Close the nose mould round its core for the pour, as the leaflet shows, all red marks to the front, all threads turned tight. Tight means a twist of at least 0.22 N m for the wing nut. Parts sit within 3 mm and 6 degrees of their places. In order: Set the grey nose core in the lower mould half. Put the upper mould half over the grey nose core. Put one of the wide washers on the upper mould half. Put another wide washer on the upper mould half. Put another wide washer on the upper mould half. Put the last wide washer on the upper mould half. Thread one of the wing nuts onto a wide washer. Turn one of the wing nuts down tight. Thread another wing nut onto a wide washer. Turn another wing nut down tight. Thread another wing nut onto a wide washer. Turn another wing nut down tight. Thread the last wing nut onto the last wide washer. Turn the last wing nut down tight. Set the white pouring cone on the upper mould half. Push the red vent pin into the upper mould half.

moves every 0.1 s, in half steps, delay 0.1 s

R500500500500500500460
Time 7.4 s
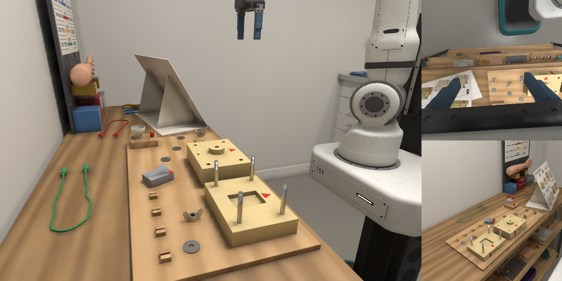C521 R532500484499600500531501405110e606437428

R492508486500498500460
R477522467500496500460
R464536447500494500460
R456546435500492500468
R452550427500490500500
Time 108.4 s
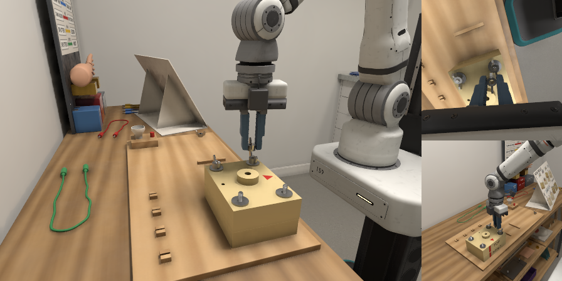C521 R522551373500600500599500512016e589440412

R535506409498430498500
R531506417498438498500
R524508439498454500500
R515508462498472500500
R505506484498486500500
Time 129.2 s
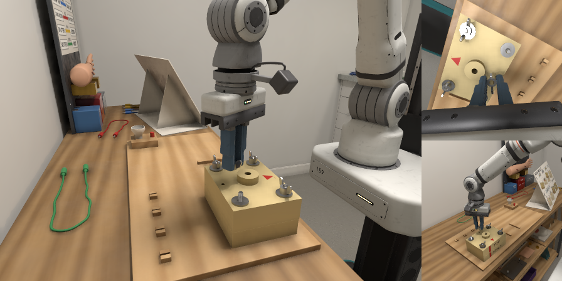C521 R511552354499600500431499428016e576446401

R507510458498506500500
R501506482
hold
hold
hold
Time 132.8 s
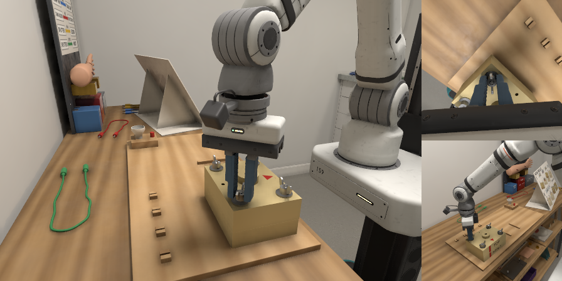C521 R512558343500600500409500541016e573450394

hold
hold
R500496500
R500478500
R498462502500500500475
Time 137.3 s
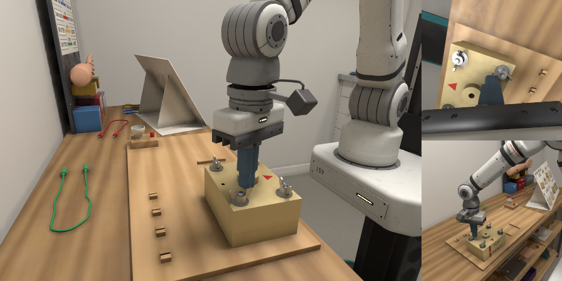C521 R516556347499600500426499433000e576447397

R503500458500480498500
R487500460500480500500
R471500469498482500500
R461500481498482500500
R460500503500482500500
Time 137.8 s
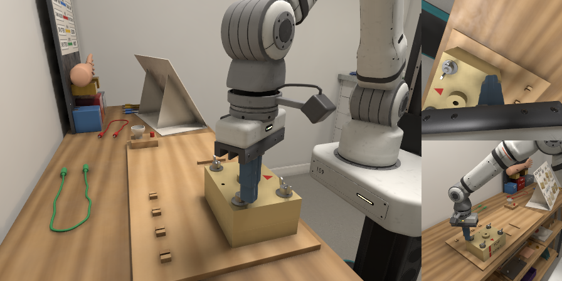C521 R514556338500600500438500421000e574450392

R467498519500484500500
R478490515
R494482508500496500528
R516480511
R531486521
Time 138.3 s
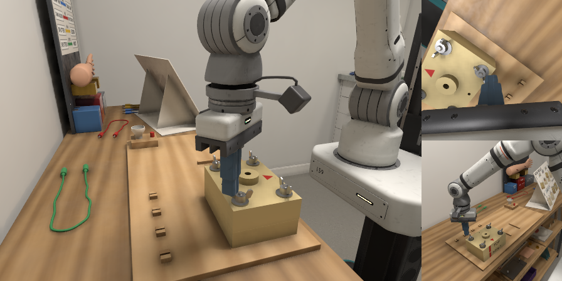C521 R509554341500600500446500416000e571451392

R525494517
hold
R500500500
hold
hold
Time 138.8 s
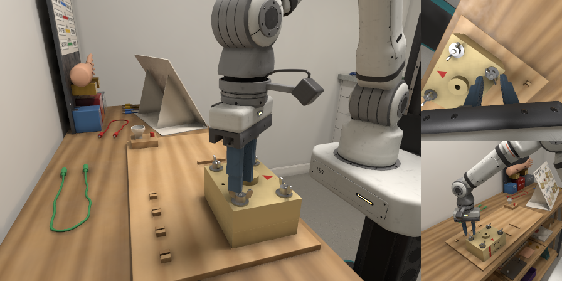C521 R512553343500600500446500416028e575448395

hold
R500512500500502500500
R500524502
R500530502
R502528500
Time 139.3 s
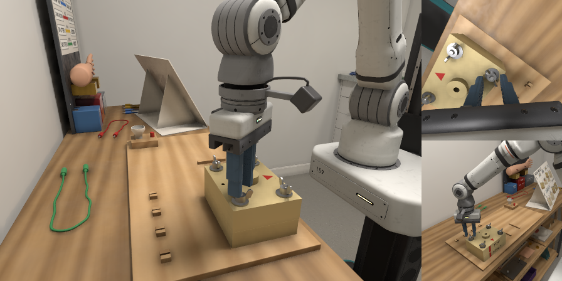C521 R512556344500600500446500416028e574449395

R502516500
hold
hold
R500500500500500500472
hold
hold
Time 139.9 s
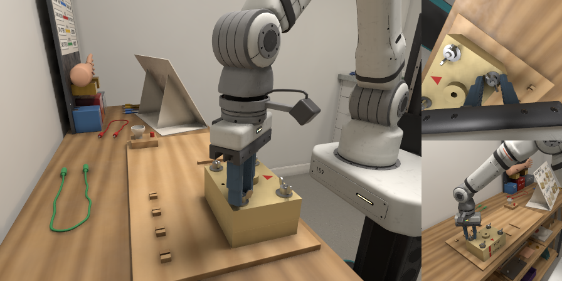C521 R513559344500600500446500416026e572450393

hold
hold
hold
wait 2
R500500502500542500500
R500500502500584502500
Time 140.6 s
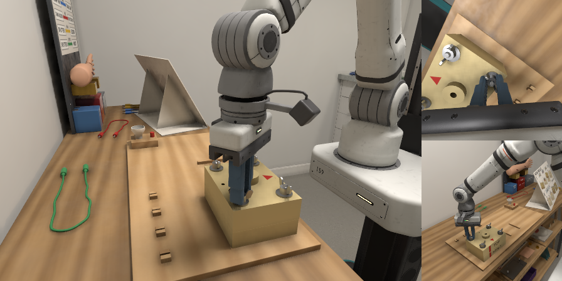C521 R512559343500600500443500418015e572450393

R500500502500600502500
R500500502500602500500
R500500502500602500500
R500498502500598500500
R500498502500576500500
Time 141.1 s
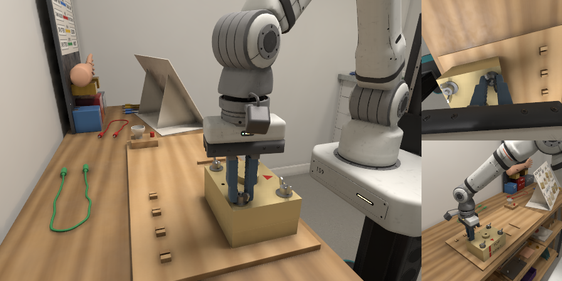C521 R512559343500600500400500495015e572450393

R500498502500550500500
R500498502500528500500
hold
hold
R500498502500504500513
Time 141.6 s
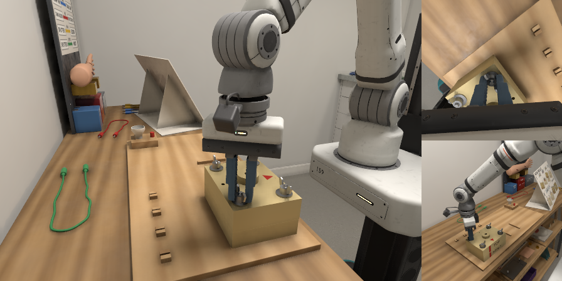C521 R513559343500600499403500526015e573450394

hold
hold
R500500498
R500496498
R498478502500498500500
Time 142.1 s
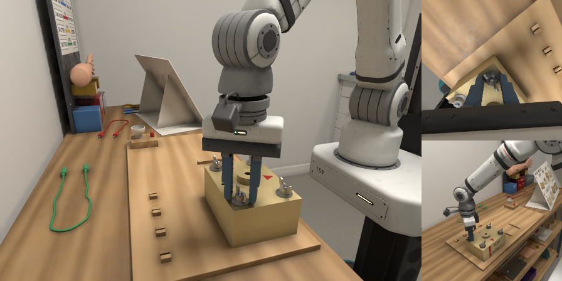C521 R512559344500600499404500527028e573450394

R496458508500496500528
R487462524500488500500
R475480541500476500500
R458494563500464500500
R449498582500456500500
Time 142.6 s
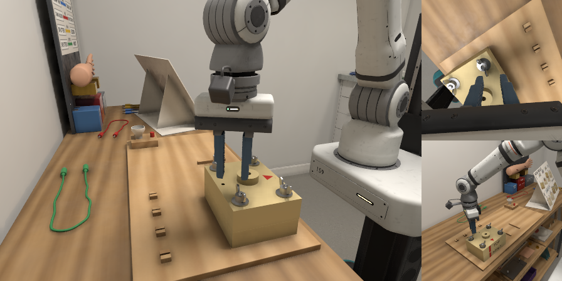C521 R508552350500600499401500514030e574448398

R445500592500450500500
R443500592502448500500
R443500592502448500500
R443500592500448500500
R443500592500448500500
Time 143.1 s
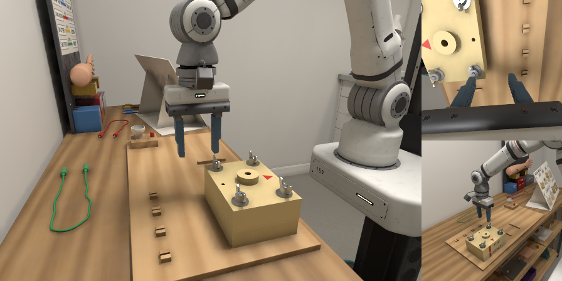C521 R493552374500600500405500468056e569448406

R443502592500450502500
R441504590500450502500
R441502592500448500500
R443502592502448500500
R443504592502448502500
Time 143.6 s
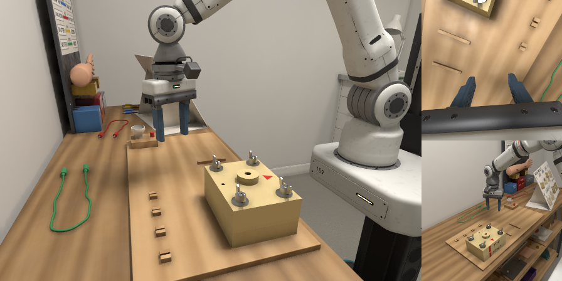C521 R477552399500600499431499428056e560451414

R443504592500448502500
R443504592500448500500
R443504590500448500500
R443504590500448500500
R443504592502450502500
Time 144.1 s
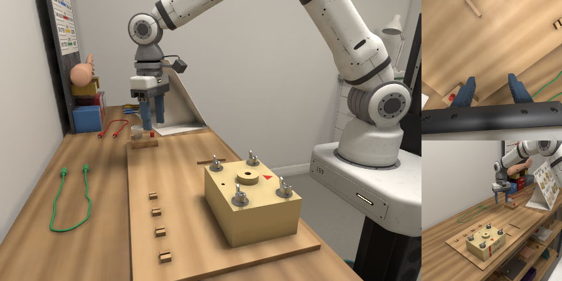C521 R462553424500600499472499404056e549458424

R441504592502450502500
R443502592500448500500
R445504588500450500500
R454504573500460502500
R466502553500470502500
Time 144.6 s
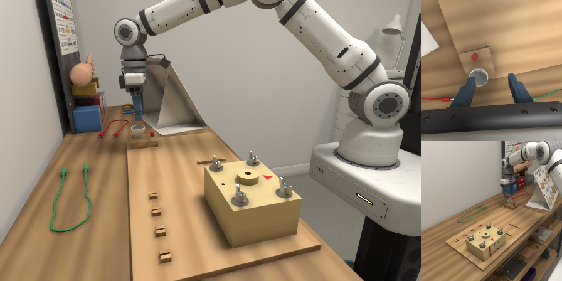C521 R447554448500600499518499402056e537470435

R483500529500484502500
R494500510502494500500
hold
hold
hold
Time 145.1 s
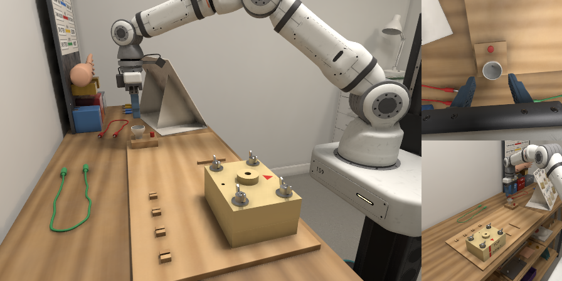C521 R444554454500600500529500404056e533475438

hold
hold
R502500498
hold
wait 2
R500518500
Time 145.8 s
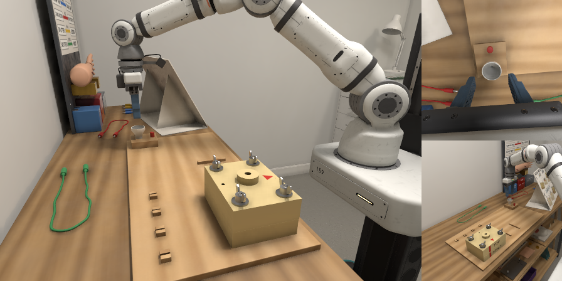C521 R444554453500600500529500404056e533474438

R502536500
R502546500
R502542500
R502534498
R500522500
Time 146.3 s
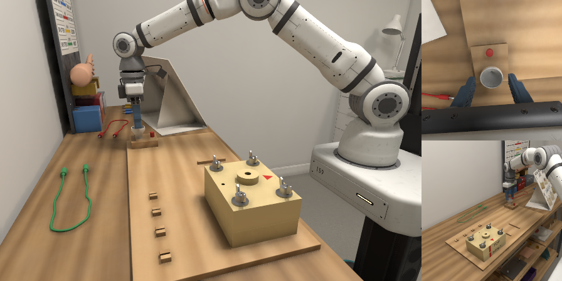C521 R444563453500600500529500404056e531477438

R500512500
hold
hold
R500500500500500500477
hold
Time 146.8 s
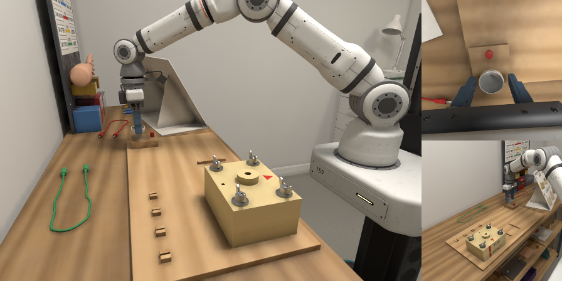C521 R444566453500600500529500404056e531477438

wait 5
R500500500500500500493
hold
hold
hold
R502500500500500500504
hold
